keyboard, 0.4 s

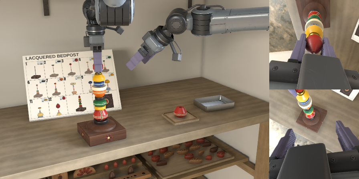R 8 260 1137, -62 71 33, 47 0 88, 94. L -140 287 1182, 0 100 0, -14 0 99, 36. Base. Camera 566, 0 30 95, 100 2 0

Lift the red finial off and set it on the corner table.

L> r1 q48 x36
